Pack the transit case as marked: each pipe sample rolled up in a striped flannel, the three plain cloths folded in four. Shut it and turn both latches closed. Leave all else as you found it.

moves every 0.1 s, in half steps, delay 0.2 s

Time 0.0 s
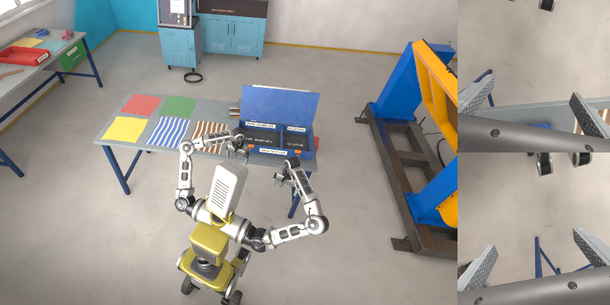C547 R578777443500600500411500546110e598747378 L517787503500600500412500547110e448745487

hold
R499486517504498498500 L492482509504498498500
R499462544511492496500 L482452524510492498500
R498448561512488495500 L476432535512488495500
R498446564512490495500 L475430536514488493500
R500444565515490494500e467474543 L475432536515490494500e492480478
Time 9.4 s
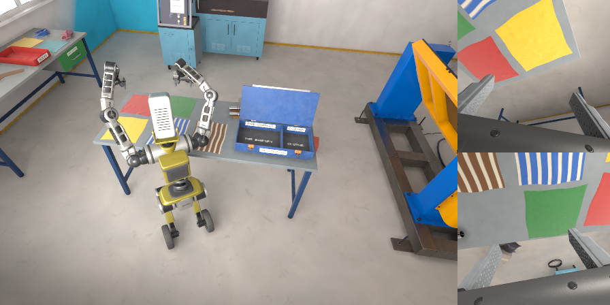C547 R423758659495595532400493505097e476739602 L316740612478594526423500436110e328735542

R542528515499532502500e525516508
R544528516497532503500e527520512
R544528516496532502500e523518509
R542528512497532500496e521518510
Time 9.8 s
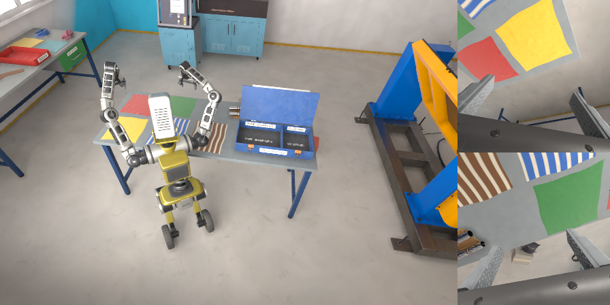C547 R433764662501595531405491529092e482743603 L316740612478594526423500436110e328735543

R542528512499532502500
R542528515497532503500
R542526515497534503500e519518508
R542526515499534502495e520524514
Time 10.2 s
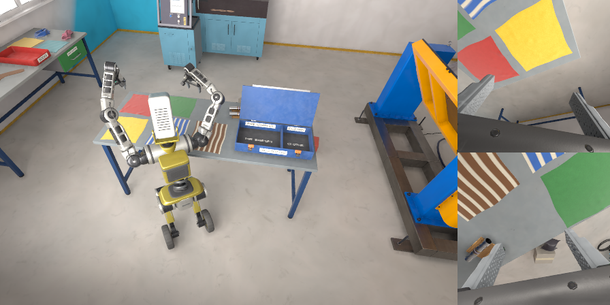C547 R442770665507596528415491552088e487746605 L316740611478594526423500436110e328735543

R541528514499532502500
R542528512497532503500
R542528512497532503500
R541528514499532502496
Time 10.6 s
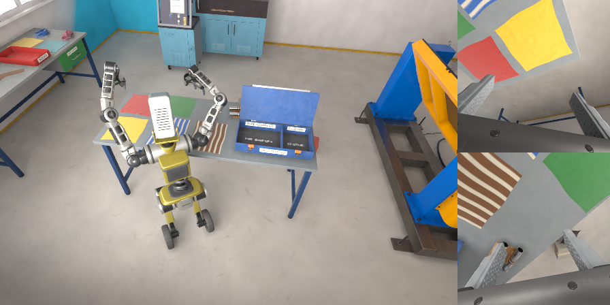C547 R452776668512596524432490572083e491751607 L316740612478594526423500436110e328735542

R542528515497532500500
R542526515496532502500
R541526514497532503500
R542528512499532502495e515524507
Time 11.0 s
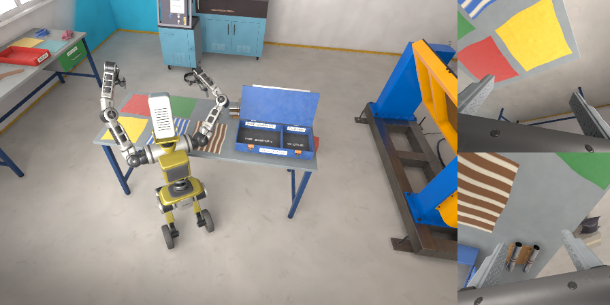C547 R461783671516597518452491587079e494754608 L316740611478594526423500436110e328735542

R542528512499532502500
R541528514499532502500
R541526514499534502500
R541526514497534503496
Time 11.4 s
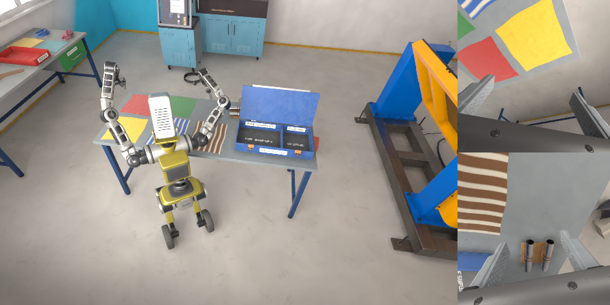C547 R470789674518598513475492596074e497759609 L316740612478594526423500436110e328735543

R541528514497532503500
R538526511499530502500
R523516507500518500500
hold
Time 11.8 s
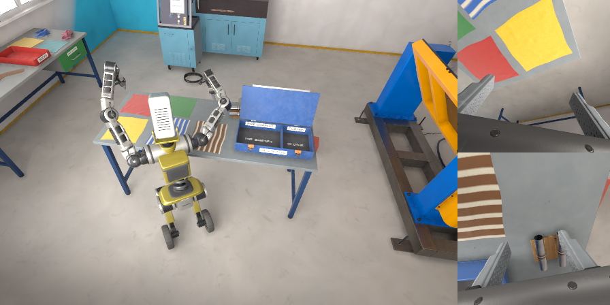C547 R479795677518598506500493600070e498762611 L316740612478594526423500436110e328735543

hold
hold
R537504505498500499497
R576510512495500496500
R588518514494500495500
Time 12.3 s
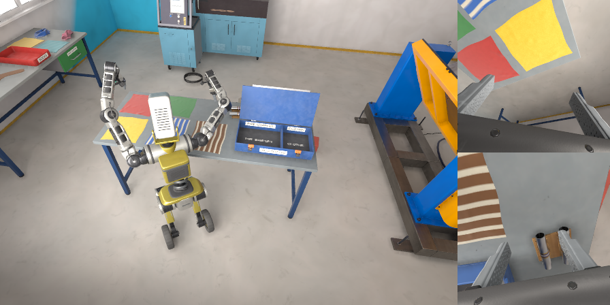C547 R481795677519598506502493600070e499763611 L316740611478594526423500436110e328735543

R579522512494498495500
R572528508495498496500
R567532507495500496496e512528505
R562536508497500495500e511528509
